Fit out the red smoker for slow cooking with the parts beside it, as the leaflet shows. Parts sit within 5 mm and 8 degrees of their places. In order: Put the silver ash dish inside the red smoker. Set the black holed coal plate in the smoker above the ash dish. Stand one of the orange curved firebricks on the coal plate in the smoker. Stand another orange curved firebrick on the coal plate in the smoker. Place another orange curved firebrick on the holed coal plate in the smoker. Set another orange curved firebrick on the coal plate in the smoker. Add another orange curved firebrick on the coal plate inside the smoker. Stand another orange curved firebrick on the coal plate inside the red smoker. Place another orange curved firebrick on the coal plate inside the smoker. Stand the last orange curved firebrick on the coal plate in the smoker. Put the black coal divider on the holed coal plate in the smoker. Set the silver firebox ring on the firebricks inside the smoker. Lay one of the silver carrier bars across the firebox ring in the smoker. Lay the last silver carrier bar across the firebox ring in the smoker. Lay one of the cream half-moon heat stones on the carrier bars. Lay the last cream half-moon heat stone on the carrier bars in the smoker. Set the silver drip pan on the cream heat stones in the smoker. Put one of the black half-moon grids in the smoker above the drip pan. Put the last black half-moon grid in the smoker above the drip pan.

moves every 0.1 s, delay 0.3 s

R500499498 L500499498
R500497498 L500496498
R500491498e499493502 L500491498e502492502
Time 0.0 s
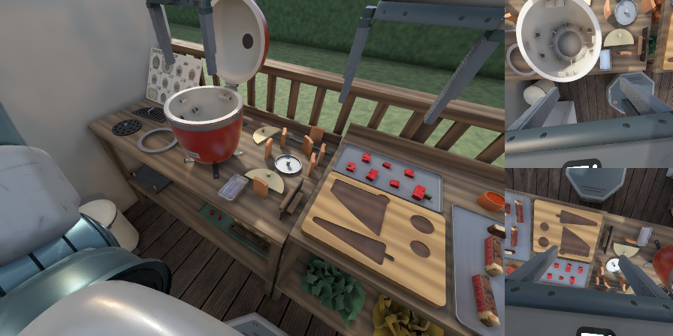C546 R559546332500600500413500550128e616494270 L461548385500600500587500450128e398485328 E530546

R500482498e500484502 L501482499e502483502
R501473498e500476502 L501473499e503475502
R501467498e498473501 L500467498e504471501
R501469498e498474501 L500468498e503472501
R500470499e498474502 L500469498e503473501
R500472499e499475502 L500471498e502474502
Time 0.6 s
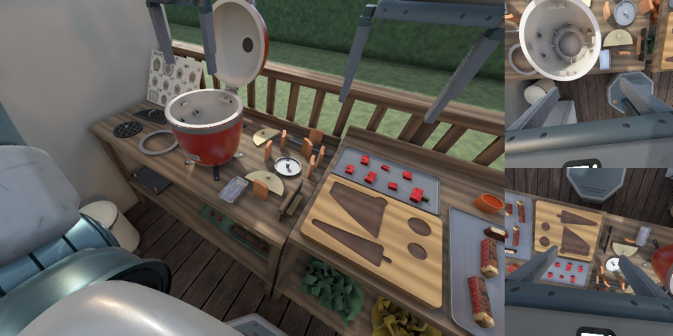C546 R559546331500600500413500550128e616494270 L461547385500600500587500450128e398485328 E530546

R500472499e499475502 L501472499e502474502
R500474498e500475502 L501474498e502474503
R501474498e500475502 L501473498e502474503
R501476498e501476502 L500475498e501474503
R501482498e501480502 L500481498e501478503
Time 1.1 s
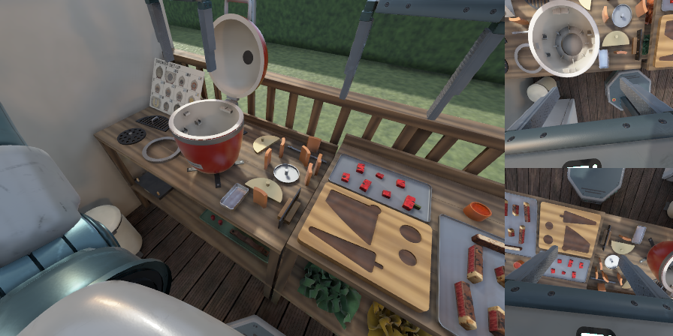C546 R559544332500600500413500550128e615493270 L461546385500600500587500450128e399485327 E530546

R500490498
hold
hold
hold
hold
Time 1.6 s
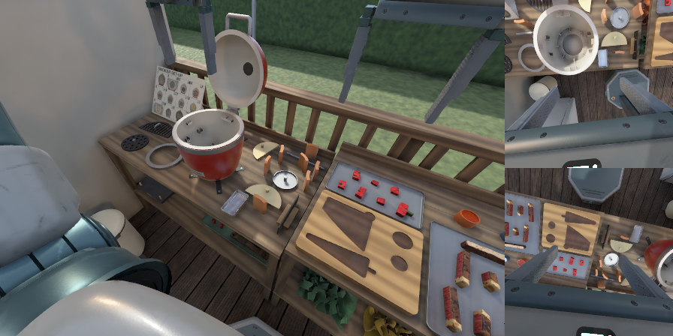C546 R559546332500600500413500550128e616494270 L461548385500600500587500450128e398485328 E530546

hold
B500501500
B502505502
B505512505
B508521509
B510529512
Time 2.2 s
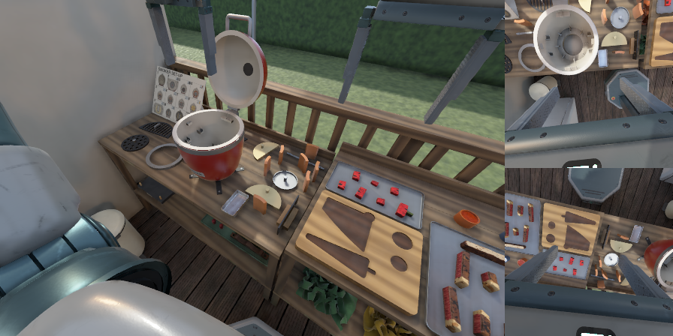C546 R559546331500600500413500550128e615494270 L461548385500600500587500450128e398485328 E530546

B513537516
B515544519
B517550521
B519555523
B521559525
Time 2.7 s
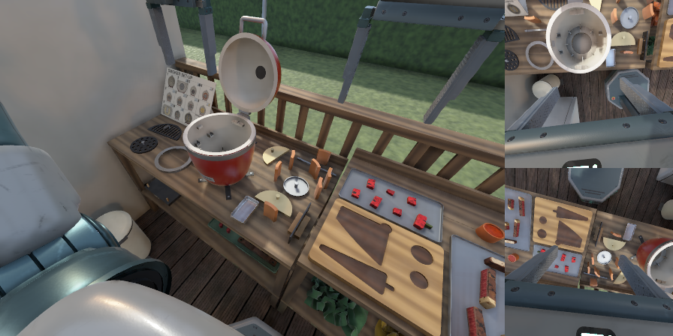C546 R558546332500600500413500550128e615494271 L461547385500600500587500450128e398485328 E530546

B522563526
B523566528
B523568529
B523569529
B523569529
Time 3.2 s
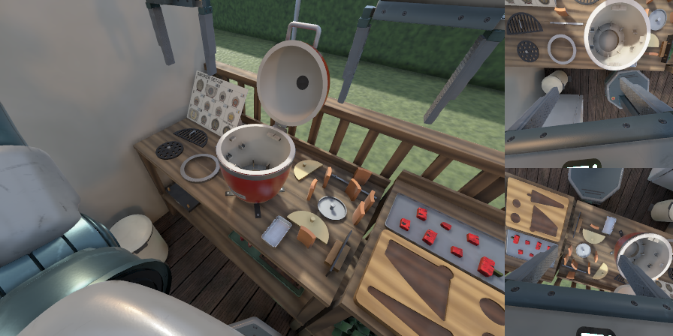C546 R558546332500600500413500550128e612494274 L461547385500600500587500450128e394485330 E530546

B524568529
B523566528
B522563526
B520558525
B519553523
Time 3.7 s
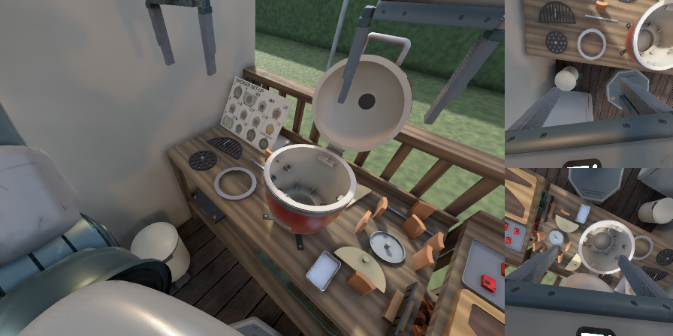C546 R558546331500600500413500550128e616494270 L461548385500600500587500450128e398485327 E530546

B517548520
B514542517
B512534515
B510527512
B507519508
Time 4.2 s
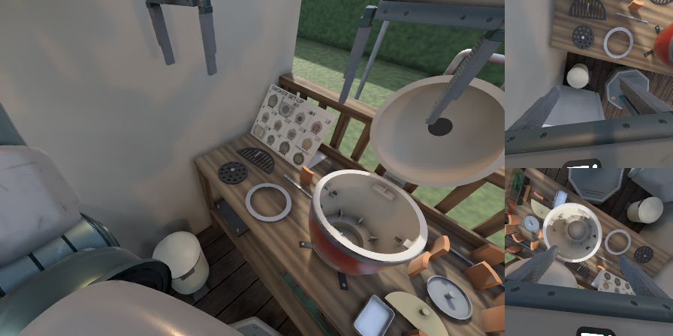C546 R559546331500600500413500550128e616494269 L461548385500600500587500450128e399485327 E530546

B504511505
hold
hold
hold
hold
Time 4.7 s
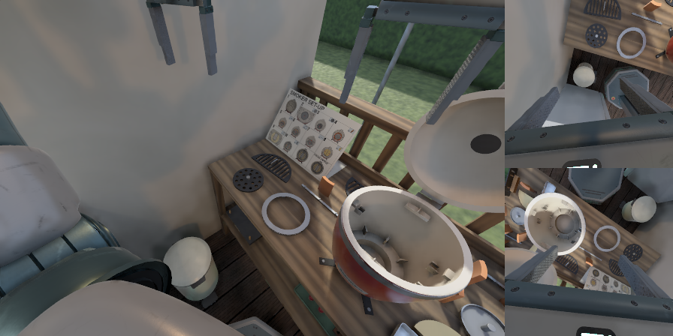C546 R559546331500600499413500550128e617494269 L462548385500600500587500450128e399485326 E530546

hold
hold
hold
hold
hold
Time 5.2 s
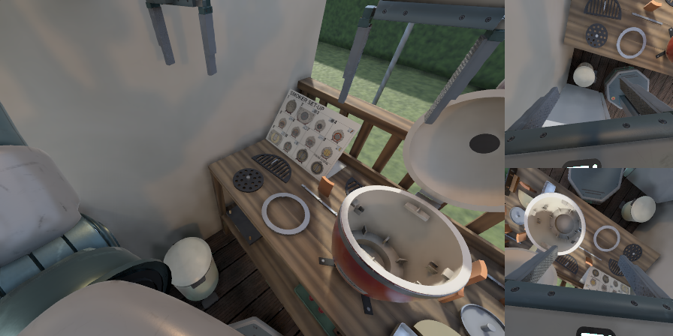C546 R559546332500600500413500550128e615494270 L461547385500600500587500450128e398485328 E530546

E495501
E474504
E442509
E409515
E387519
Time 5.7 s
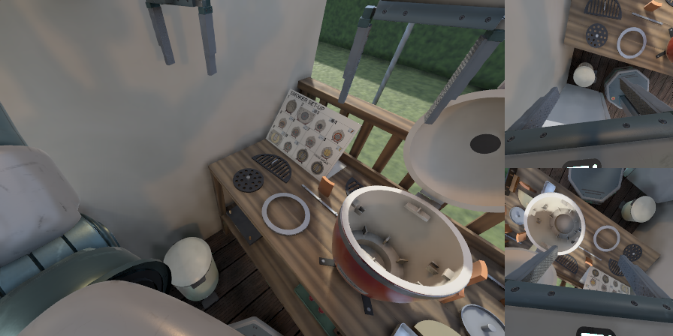C546 R558546332500600500413500549128e615494271 L461547385500600500587500451128e398485327 E530546

L501499498 E383519
E398517
E430511
hold
hold
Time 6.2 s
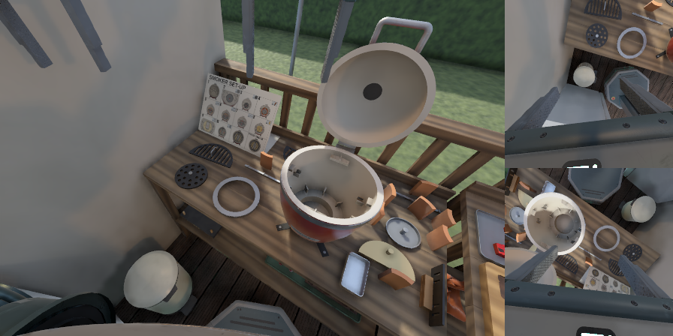C550 R510545347500600500400500508128e587493316 L399546354500600500600500492128e367484275 E505550

hold
hold
hold
hold
R511506499500500500460
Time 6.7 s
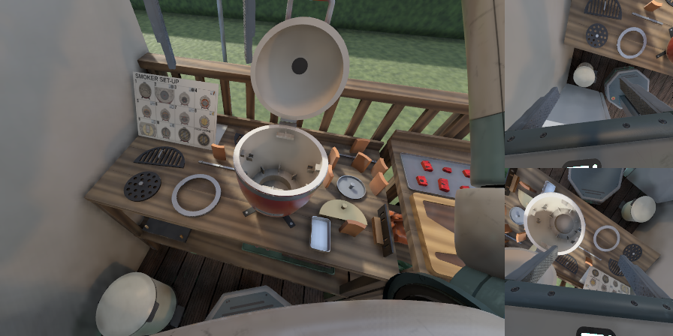C552 R481544347500600500401500484128e564492335 L372546327500600500599500517128e360483242 E491552

R523513499500500500460
R540523500500500500460
R553531500500500500460
R563538500500500500460e561525502
R569542500e566528498
R571544500e568531494
